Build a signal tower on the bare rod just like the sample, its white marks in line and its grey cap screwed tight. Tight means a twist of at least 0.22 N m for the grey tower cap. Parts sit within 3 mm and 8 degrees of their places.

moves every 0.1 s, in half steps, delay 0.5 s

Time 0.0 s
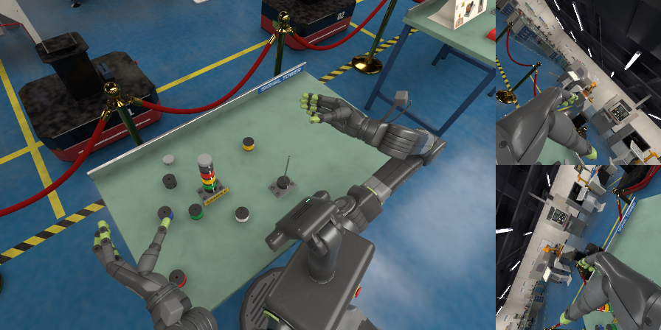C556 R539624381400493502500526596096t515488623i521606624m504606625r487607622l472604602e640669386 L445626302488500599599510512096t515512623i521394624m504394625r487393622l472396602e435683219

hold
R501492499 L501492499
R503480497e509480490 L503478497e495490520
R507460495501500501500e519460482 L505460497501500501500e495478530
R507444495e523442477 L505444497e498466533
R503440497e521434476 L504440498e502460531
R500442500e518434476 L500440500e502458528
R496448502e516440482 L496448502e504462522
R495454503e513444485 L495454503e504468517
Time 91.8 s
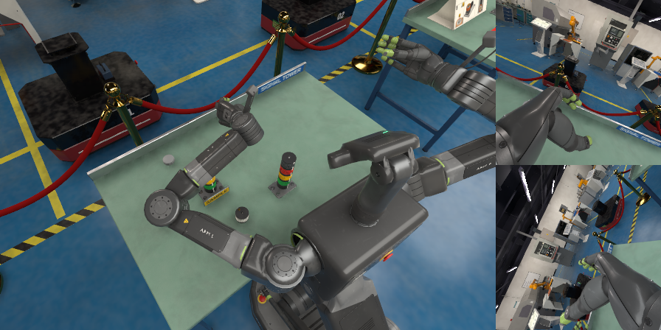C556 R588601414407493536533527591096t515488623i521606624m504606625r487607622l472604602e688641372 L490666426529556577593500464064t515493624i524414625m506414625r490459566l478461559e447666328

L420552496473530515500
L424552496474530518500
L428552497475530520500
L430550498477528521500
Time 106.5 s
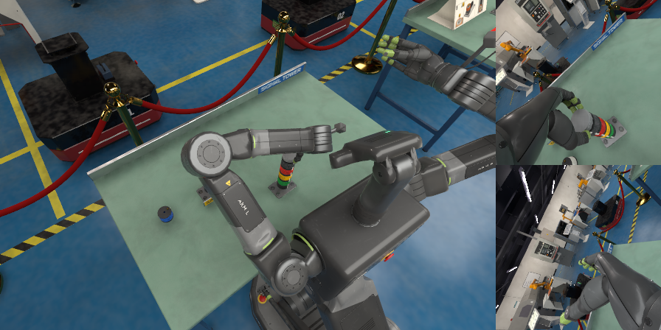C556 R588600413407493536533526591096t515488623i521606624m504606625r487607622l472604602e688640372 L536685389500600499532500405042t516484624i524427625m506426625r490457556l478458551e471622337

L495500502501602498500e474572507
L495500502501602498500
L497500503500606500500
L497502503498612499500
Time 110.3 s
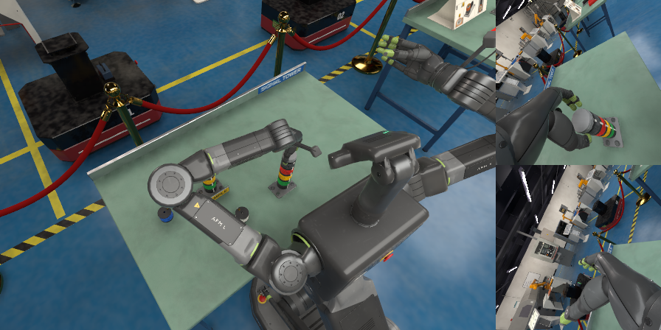C556 R588600413407493536533526591096t515488623i521606624m504606625r487607622l472604602e688641372 L536686389500600500461500408057t515489625i524417625m506417625r490460565l478461559e457633328

L496500499500384500500
L496500499500382500500e591494551
L498500499498382499500e555538573
L498500499498390499500e534552572
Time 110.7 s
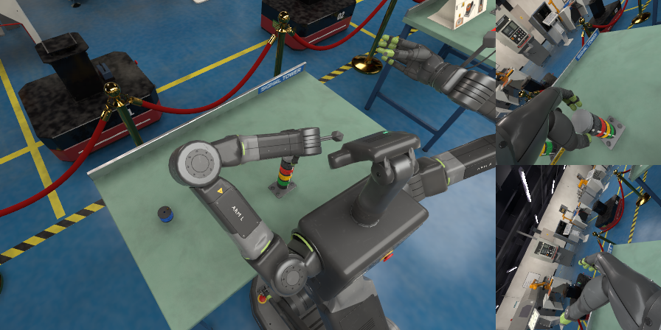C556 R588600413407493536533527591096t515488623i521606624m504606625r487607622l472604602e688641372 L536686390500600500533500406057t515489625i524417625m506417625r490460566l478461559e473617334

L496502499496408499500
L496500499497434501500
L499500497498464499500
L499498497500488500500
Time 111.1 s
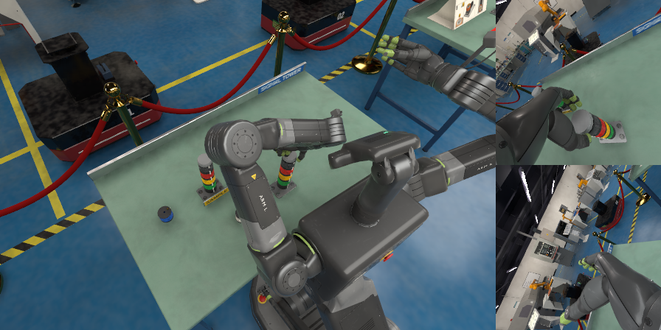C556 R588600413407493536533527591096t515488623i521606624m504606625r487607622l472604602e688640372 L535685390500600501589500454057t515489625i524417625m506417625r490460566l478461559e493610341

L498500499
hold
hold
hold
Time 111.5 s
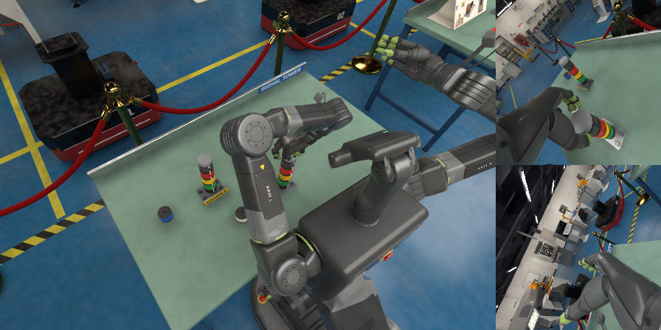C556 R588601414407493536533527591096t515488623i521606624m504606625r487607622l472604602e688640372 L535686390500600500599500515057t515489625i524417625m506417625r490460566l478461559e498617351

L498498499t500495500i500505500m500505500
L496498499500502500500t500490500i500511500m500511500
L496498499500504500500t500495500i500503500m500503500
L496498499500508500500t501483497i499507499m500506498r500500498l501500498
L496500499500524500500t502468491i498512497m500512495r500500497
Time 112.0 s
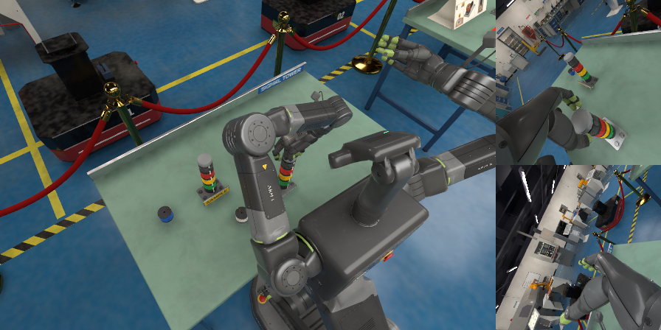C556 R588601413407493536533526591096t515488623i521606624m504606625r487607622l472604602e688640372 L535686389500600500598500521057t515489625i524417625m506417625r490460566l478461559e499617351

L496500500500546500500t503460487i498517496m499517494r500500497l501500497
L494498500500576500500t502462487r500500497
L494498500500600500500t502460486i498520495m500519494r500500497l500500498e455482463
L494498500500612500500t502463488i499519496m501518495r500500497l500500498e441482453
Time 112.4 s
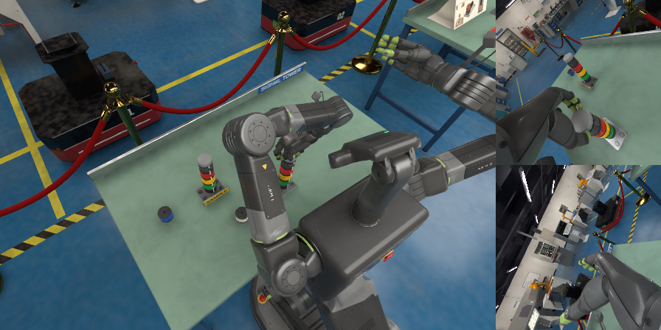C556 R588600413407493536533526591096t515488623i521606624m504606625r487607622l472604602e688640372 L535685389500600500598500519046t515485625i524424625m506423626r490460566l478461559e499617351

L494498500500618500500t501466490i499517497m501516496r500500497l500499498
L495498502500618500500t500470491i499514497m500513496r500499497l501499498e400536465
L495500502500618500500t500475494i498511498m500511497l500499498
L495500502500618500500t499479495i498509498m500509498r500499498l500499498
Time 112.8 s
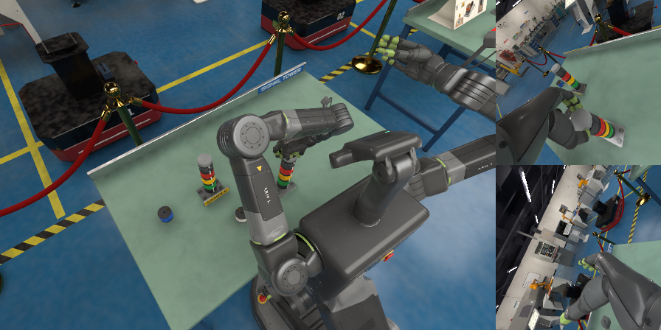C556 R588600413407493536533526591096t515488623i521606624m504606625r487607622l472604602e688640372 L536686389500600500599500484042t516482624i523425625m505425624r490460562l479461556e495617350

L496500500500618500500t499481496i498507499m500507498
L496500500500616500500t499482497i499507499r500499499l500499498e408576455
L496500500502614501500t499480496i499509499m500508498
L496500500501610498500t499476495i499511498m500511498r499499499
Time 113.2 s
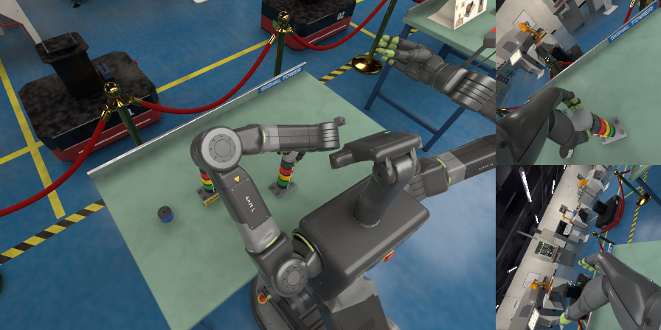C556 R588601413407493536533526591096t515488623i521606624m504606625r487607622l472604602e688640372 L536685389500600500560500420042t516482624i525426625m506425625r490460559l479460553e481617342

L496500500501606498500t500474494i498512498m500512497r499499499e456576487
L496500500501604498500r500499499
Re501500498 L497500501500606500500e489566522
L497500501500610500500t499475494
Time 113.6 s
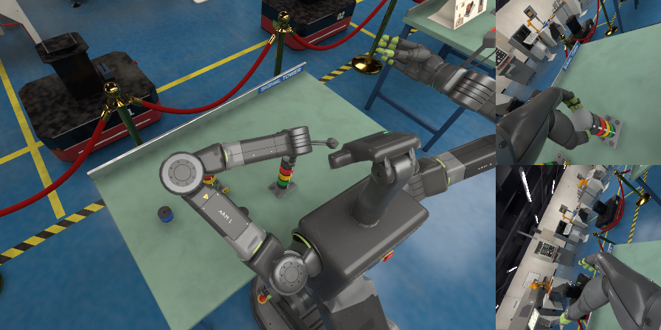C556 R588600413407493536533526591096t515488623i521606624m504606625r487607622l472604602e688640372 L536686389499600499488499401043t516483624i524425625m506425625r490459557l478458551e462631334

L497500501498612499500t499476494
L497500501499616497500
L497500501498618499500e550546576
L497500501500612500500
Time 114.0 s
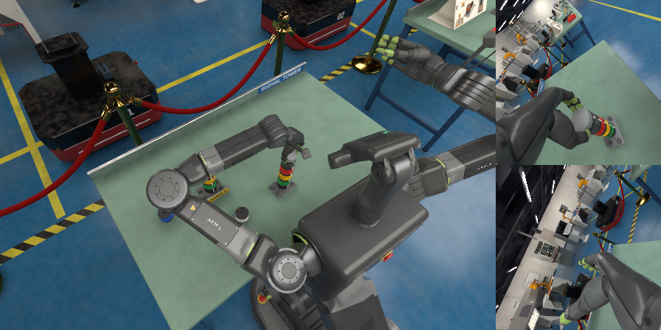C556 R588600413407493536533526591096t515488623i521606624m504606625r487607622l472604602e688641372 L536686389499600500428500431042t516482624i524425625m506424625r490458556l478458551e452645331

L497500501500596500500
L498500499500570500500e546506546
L498500499500538500500
hold
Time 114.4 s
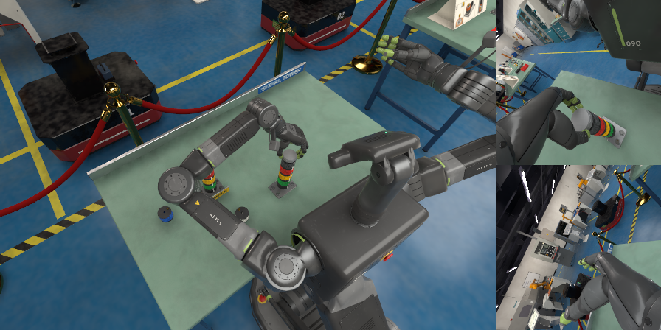C556 R588600413407493536533526591096t515488623i521606624m504606625r487607622l472604602e688641372 L536686389500600500400500497042t516482624i524425625m506424625r490457556l478458550e455657341

hold
hold
Lt500481496i499509498m500509498
L498498499500498500500t500493499i500504499m500504499
